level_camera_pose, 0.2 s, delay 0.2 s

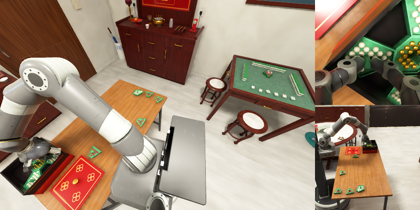R -642 699 133, -9 100 -3, -94 -10 -33, 7, tips 0 -17 176, 30 95 176, 0 14 178, -30 96 176. Base. Head -76 53. Camera 812, 0 80 60, 100 0 0
R339675283491600497406490467007t500500500i500500500m500500500r500500500 B500500500 E500500

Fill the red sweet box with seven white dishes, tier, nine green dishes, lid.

R339676283490599497406490467012t500497500m500503500
